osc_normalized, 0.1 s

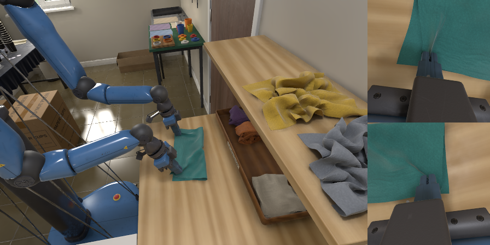R 506 -119 26, 44 -5 -89, -11 -99 0, 2. L 531 94 23, 24 -3 -97, -11 -99 0, 2. Base. Camera 511 -599 668, 6 76 -65, 99 -14 -8

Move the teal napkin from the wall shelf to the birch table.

[-0.009, 0.001, -0.025, 0.000, 0.000, 0.000, 0.90, -0.004, 0.008, -0.011, 0.000, 0.000, 0.000, 1.00, 0.000, 0.000, 0.000]
